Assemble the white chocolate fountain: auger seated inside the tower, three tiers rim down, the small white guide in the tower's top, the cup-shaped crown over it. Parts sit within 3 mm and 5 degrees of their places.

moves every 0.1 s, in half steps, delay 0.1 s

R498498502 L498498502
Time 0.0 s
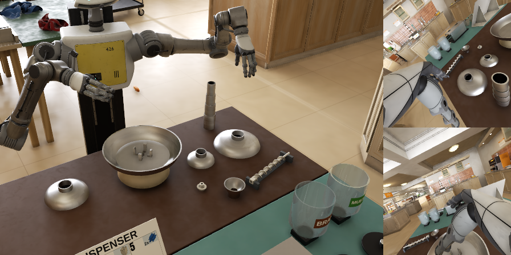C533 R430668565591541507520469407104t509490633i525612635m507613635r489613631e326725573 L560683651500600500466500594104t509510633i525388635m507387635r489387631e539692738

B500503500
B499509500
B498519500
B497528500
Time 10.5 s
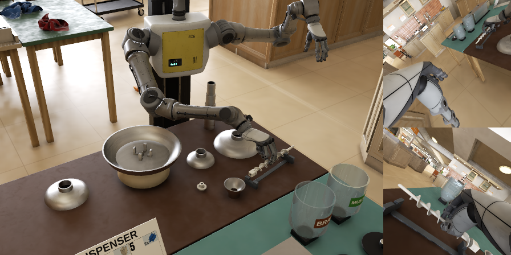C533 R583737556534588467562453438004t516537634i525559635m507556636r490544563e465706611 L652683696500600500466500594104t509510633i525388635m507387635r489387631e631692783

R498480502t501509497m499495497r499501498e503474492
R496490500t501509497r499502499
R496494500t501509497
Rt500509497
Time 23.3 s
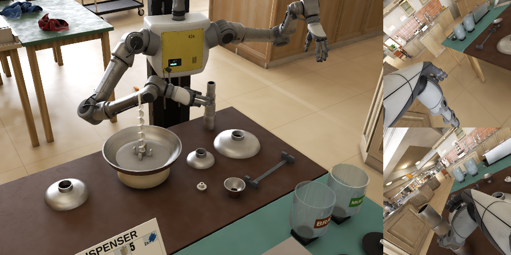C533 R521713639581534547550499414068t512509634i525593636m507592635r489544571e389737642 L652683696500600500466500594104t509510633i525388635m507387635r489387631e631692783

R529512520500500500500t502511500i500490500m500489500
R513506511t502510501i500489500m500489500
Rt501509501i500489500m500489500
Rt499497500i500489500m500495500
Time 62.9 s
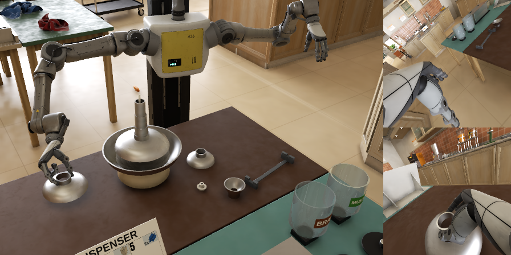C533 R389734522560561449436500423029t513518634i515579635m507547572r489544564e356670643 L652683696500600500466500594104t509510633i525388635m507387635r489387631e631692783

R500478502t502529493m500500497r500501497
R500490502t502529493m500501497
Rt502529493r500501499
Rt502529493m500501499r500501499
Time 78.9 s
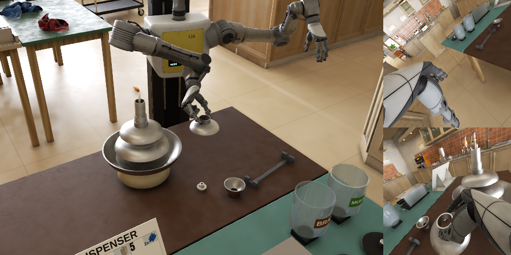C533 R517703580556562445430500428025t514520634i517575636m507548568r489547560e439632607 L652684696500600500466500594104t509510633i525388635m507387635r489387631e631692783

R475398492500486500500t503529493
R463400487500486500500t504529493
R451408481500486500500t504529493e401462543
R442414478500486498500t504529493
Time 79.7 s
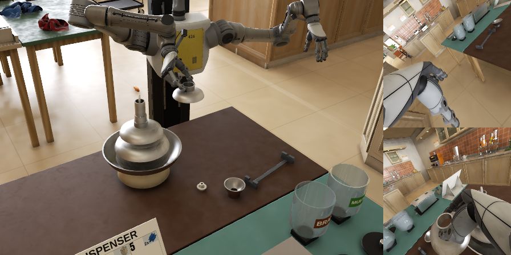C533 R498664572567562459447501415025t514520634i517575636m507548568r489547560e398617625 L652683696500600500466500594104t509510633i525388635m507387635r489387631e631692783

R417440466500486498500t504529493e411520552
R413446464500486500500t504529493e421522552
R411452464500486500500t504529493e431528549
R409458462500486498500t504529493
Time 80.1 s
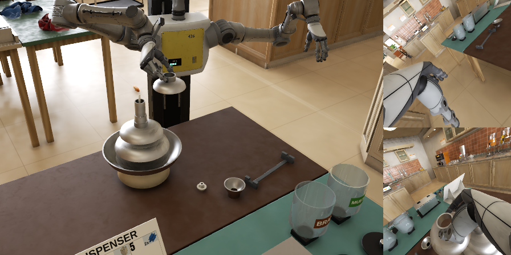C533 R480652564571562466456501410025t514520634i517575636m507548568r489547560e378621636 L652683696500600500466500594104t509510633i525388635m507387635r489387631e631692783

R411468462500488498500t504529493
R417482464498488500500t504529493
R432500471498492500500t504529493
R446514480500496500500
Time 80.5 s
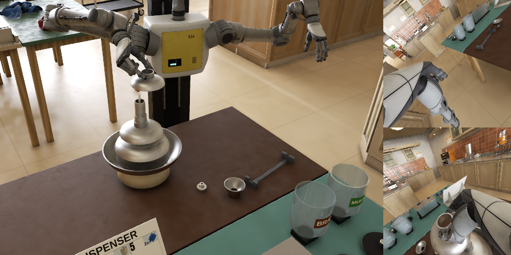C533 R462646556573562473464501407025t514520634i517575636m507548568r489547560e367628645 L652683696500600500466500594104t509510633i525388635m507387635r489387631e631692783

R467520490
R486522497
R494516500
hold
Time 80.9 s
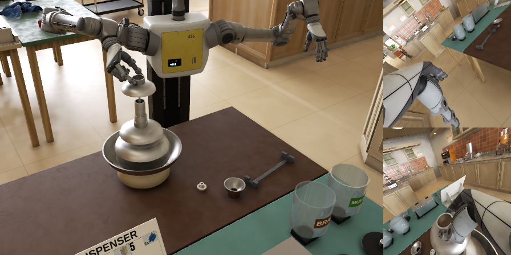C533 R457651554574562474466501406025t514520634i517575636m507548568r489547560e363632647 L652683696500600500466500594104t509510633i525388635m507387635r489387631e631692783

R498500502
hold
hold
R500506502
R500516504
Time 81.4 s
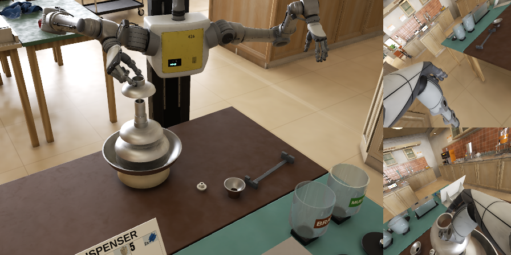C533 R456652554574562474465501406025t514520634i517575636m507548568r489547560e363632647 L652683696500600500466500594104t509510633i525388635m507387635r489387631e631692783

R500528504
R498536502
R498538502
R498536500502498500500
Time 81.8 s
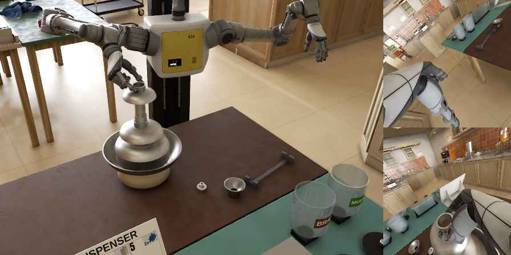C533 R457659554574562474465501406025t514520634i517575636m507548568r489547560e362633647 L652683696500600500466500594104t509510633i525388635m507387635r489387631e631692783

R498532498510498497500
R496524496518500493500
R496516494519500491500e509496489
R496510494520500493500
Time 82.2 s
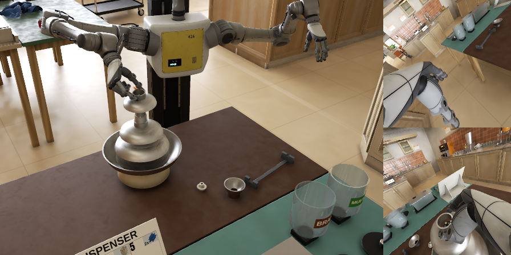C533 R457665553576562480466511407025t514520634i517575636m507548568r489547560e362635646 L652683696500600500466500594104t509510633i525388635m507387635r489387631e631692783

R496508496512500495500
R498510500
R498506504
R499504508
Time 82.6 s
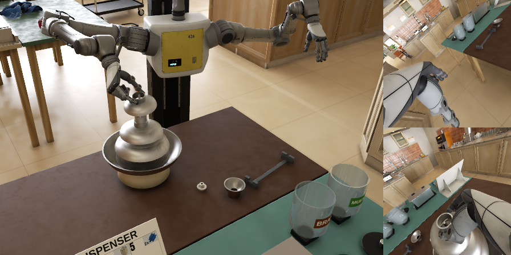C533 R456668553578561484467519407025t514520634i517575636m507548568r489547560e363634645 L652683696500600500466500594104t509510633i525388635m507387635r489387631e631692783

R501502508
R500500506
R500502506496500502500
R500504506492500503500
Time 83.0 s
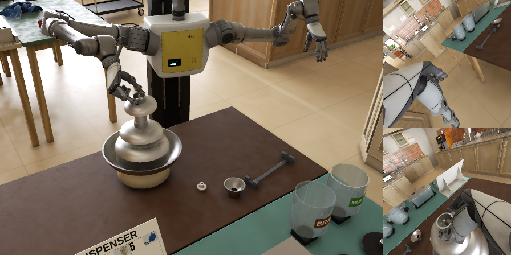C533 R457668554578561484467518407025t514520634i517575636m507548568r489547560e363634645 L652683696500600500466500594104t509510633i525388635m507387635r489387631e631692783

R500506506486500505500
R498506504482500507500
R498506504482500507500
R500506504486500505500t506529493
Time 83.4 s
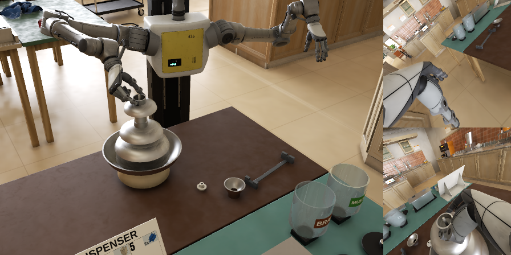C533 R457670554575562477466506406025t514520634i517575636m507548568r489547560e362635646 L652683696500600500466500594104t509510633i525388635m507387635r489387631e631692783

R500514504
R498526502
R498534502
R498534502
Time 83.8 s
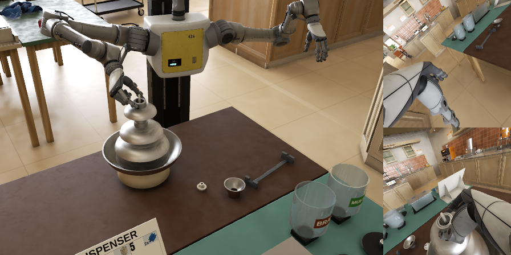C533 R457675554574562475466502406025t514520634i517575636m507548568r489547560e362635646 L652683696500600500466500594104t509510633i525388635m507387635r489387631e631692783

R498530502t507529493
R498524502
R500514502t507529493
R498508502t507529493
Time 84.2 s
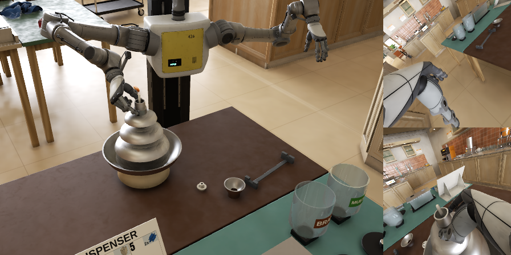C533 R457681554574562475466502406025t514520634i517575636m507548568r489547560e362636645 L652683696500600500466500594104t509510633i525388635m507387635r489387631e631692783

Rt507529493
Rt507529493
Rt507529493
Rt507529493
Rt505522495i501479494
R498500502498500500500t502508499i500493499
R498502502t500499500i501500500
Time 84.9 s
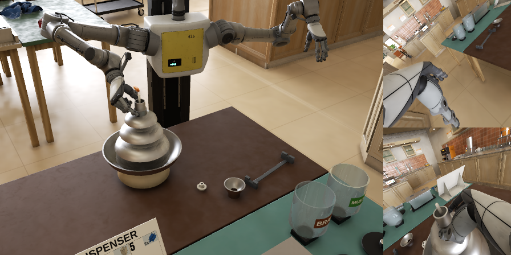C533 R457682554574562475466502406026t514520634i517575636m507548568r489547560e362636645 L652683696500600500466500594104t509510633i525388635m507387635r489387631e631692783

Ri501501500
Rt500499500
R494492502i500501500
R484482507t500498500i501502500
